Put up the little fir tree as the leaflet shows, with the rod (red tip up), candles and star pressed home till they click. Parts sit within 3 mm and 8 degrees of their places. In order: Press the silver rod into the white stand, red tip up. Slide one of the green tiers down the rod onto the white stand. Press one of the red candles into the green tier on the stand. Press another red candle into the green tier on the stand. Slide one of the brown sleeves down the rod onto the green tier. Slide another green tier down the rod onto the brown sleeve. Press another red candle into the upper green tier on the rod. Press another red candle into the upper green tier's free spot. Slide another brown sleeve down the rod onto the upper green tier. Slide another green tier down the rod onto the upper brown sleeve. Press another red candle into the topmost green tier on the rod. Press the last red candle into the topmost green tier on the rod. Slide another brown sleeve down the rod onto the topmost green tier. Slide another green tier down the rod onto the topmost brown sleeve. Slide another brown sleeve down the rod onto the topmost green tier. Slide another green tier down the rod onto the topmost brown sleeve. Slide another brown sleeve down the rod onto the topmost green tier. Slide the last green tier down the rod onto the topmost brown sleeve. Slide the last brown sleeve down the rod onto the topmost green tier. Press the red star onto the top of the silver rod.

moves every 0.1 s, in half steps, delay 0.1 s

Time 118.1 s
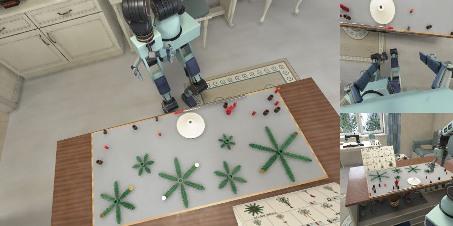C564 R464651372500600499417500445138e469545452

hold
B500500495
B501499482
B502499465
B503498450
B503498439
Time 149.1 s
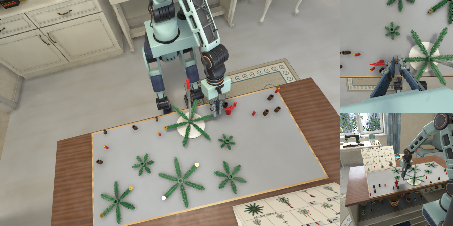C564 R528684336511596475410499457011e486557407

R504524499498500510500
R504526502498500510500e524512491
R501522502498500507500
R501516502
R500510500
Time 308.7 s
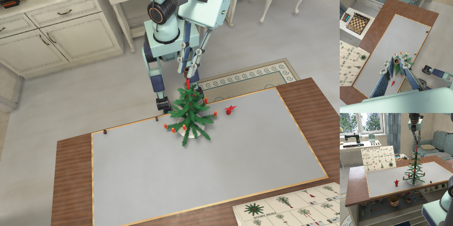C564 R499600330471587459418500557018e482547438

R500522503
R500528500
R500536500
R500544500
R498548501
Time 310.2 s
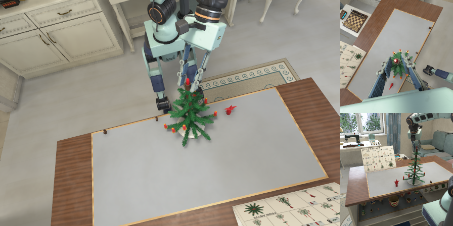C564 R499617330471586459418500557034e482547438

hold
R508494509500502500506
R522486523500506500500
R543494537498514501500
R564520543498524501500
R575546537500532503500
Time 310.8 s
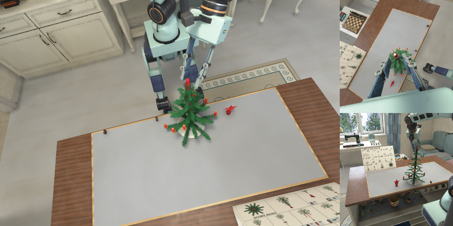C564 R503615335469586460421501561040e482547439

R576564528500534503500
R572574521497532503500
R569578518497530503500
R570578512498528501500e592542473
R570578509498526501500
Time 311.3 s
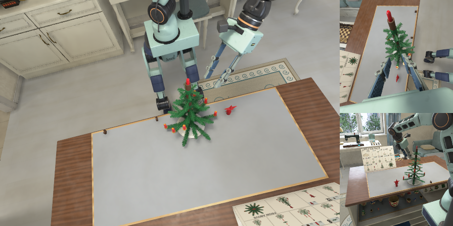C564 R523632343456585469443500582040e502553431

R571580511498524501500
R569578511498522501500
R565578509498520501500
R566582508498516501500
R566584508498514501500
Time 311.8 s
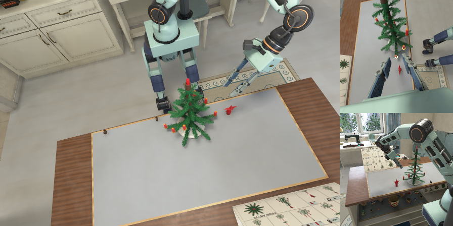C564 R542654345449583480463500593040e525568424

R563586507498514501500
R558586507498512501500
R548588504498508501500
R534580503500508500500
R513560500499506498500
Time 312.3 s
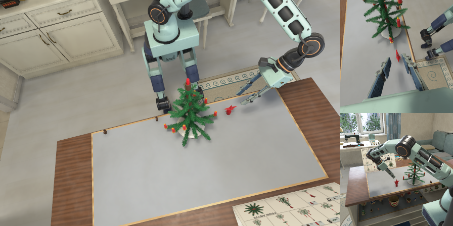C564 R558677347444582486475500597040e541589417

R499534498
R497514500
hold
R500500500500500500500
hold
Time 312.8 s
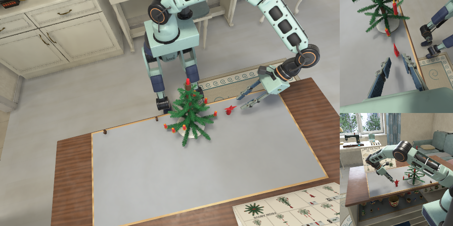C564 R560686347444582487477500597040e543594415

hold
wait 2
R489514499
R477530498
R469542494
R466546494
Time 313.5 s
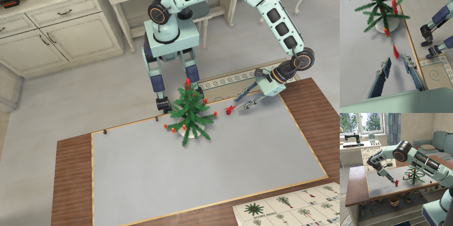C564 R556690347444582487477500597040e543594415

R466548494
R466546494
R472538495
R479528497
R490516498
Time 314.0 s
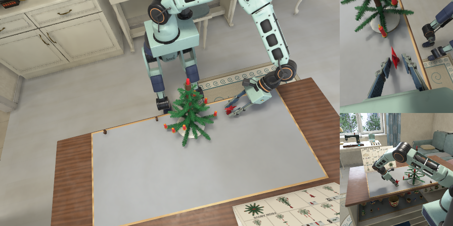C564 R548703345444582487478500597040e544597413

hold
hold
R500498500500500500460
hold
R500500500
hold
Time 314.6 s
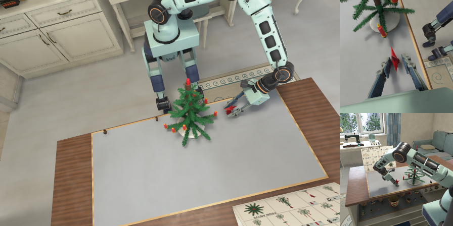C564 R547703345444582487478500597033e544597413

hold
hold
hold
hold
R498476501
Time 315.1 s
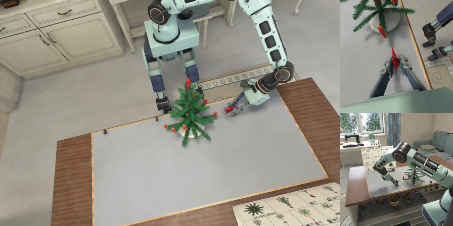C564 R547703345444582487478500597021e544597413

R497448500
R490420498
R483406496
R479398494
R475398492
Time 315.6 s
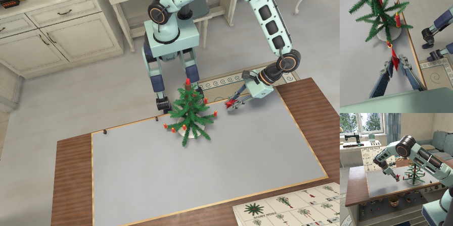C564 R545685345444582486477501597021e539587416

R474398490
R471398490
R470398492
R470398492
R471400490501500502500
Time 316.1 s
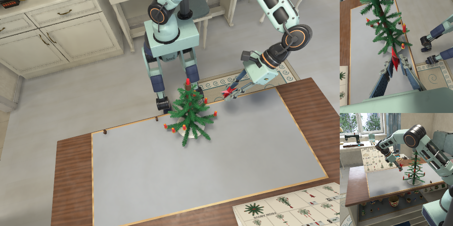C564 R537657342445582486477501597021e529573419

R470398489
R468402490
R465402490
R465400490
R464402488
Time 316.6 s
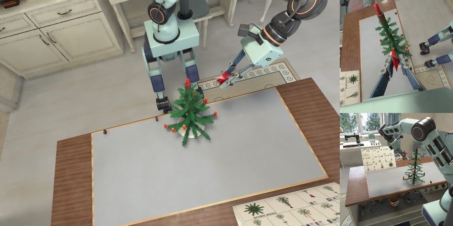C564 R527627339445582487477500597021e518564421

R461404488
R457408486
R449414483
R438422479
R423442476
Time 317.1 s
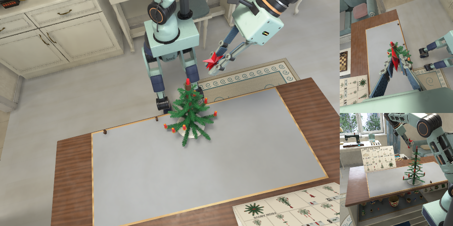C564 R516605336444582487477500597021e512561420

R417466473
R432492478
R457510486
R479510494
R493504498
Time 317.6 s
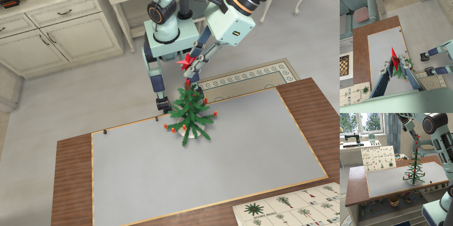C564 R500600330444582487477500597021e505558419

hold
hold
hold
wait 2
R499516498
R497528500
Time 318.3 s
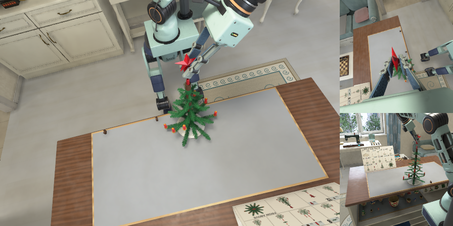C564 R499600330444582486477500597021e505558419

R497530500
R498524501
R500526500
R500530500
R500532500
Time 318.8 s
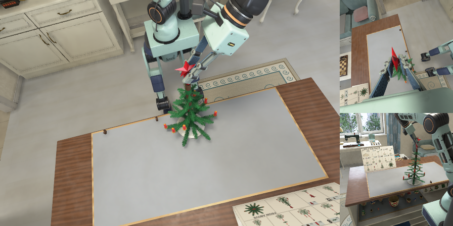C564 R499607330444582487477500597021e505557420

R500526500
R500518500
hold
hold
R499506498
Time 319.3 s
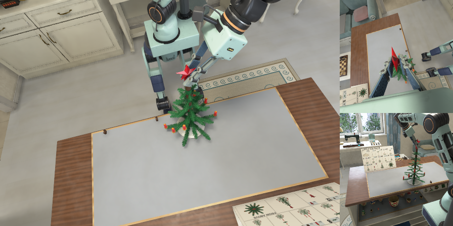C564 R499610330444581486477501597021e505557420

R499496498
R497494500
hold
hold
R500496500
R500500500500502500519
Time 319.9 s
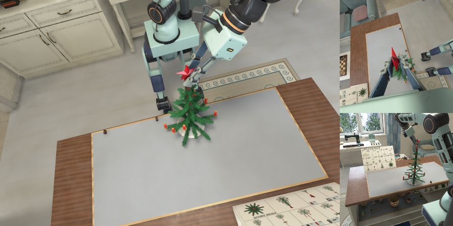C564 R499610330444582486477500597021e505557420

hold
hold
hold
hold
hold
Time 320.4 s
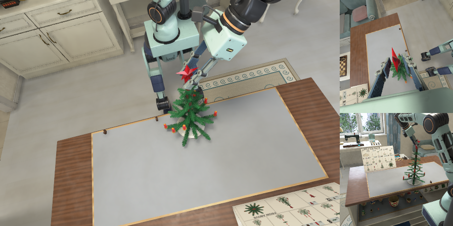C564 R499610330444582487478500597040e505557420

R503500500
R519500505
R542500510
R566502513
R579502517
R585500518
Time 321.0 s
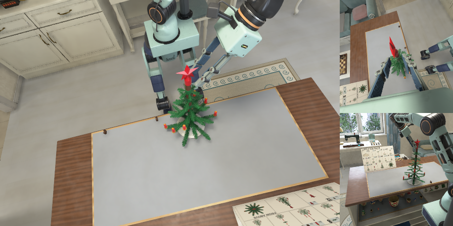C564 R509610332444582487478500597040e508559420

R579500517
R561502514
R539502509
R518500503
hold
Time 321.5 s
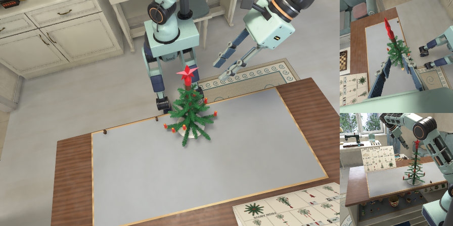C564 R526610336444582487478500597040e517565418

hold
hold
hold
hold
hold
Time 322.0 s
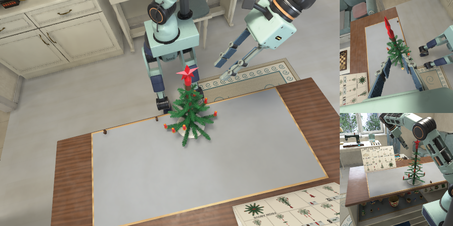C564 R526610336444582487478500597040e517565417

hold
hold
hold
hold
hold
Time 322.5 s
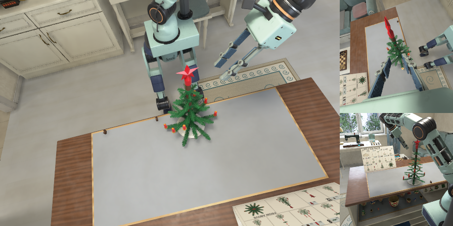C564 R526610336444582487478500597040e517565417

done
